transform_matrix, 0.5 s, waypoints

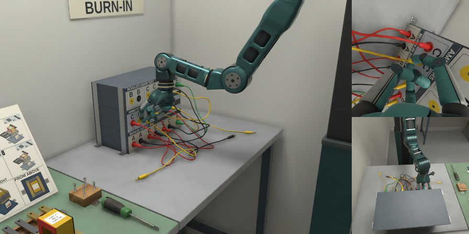R 569 109 975, 56 11 -82, 83 -9 55, 20, tips 0 30 106, 11 6 149, -11 6 149. Base. Camera -256 1079 1441, 55 -77 -34, -82 -58 -1
matrix: 0.011 0.831 0.555 0.569 0.990 -0.086 0.109 0.109 0.138 0.549 -0.824 0.975; gripper: 0.020; thumb: 0.000 0.030 0.106; index: 0.011 0.006 0.149; middle: -0.011 0.006 0.149
base: 0.000 0.000 0.000

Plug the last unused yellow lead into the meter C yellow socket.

matrix: 0.011 0.831 0.557 0.571 0.990 -0.086 0.109 0.109 0.139 0.550 -0.823 0.975; gripper: 0.031; index: 0.018 0.010 0.152; middle: -0.018 0.010 0.152
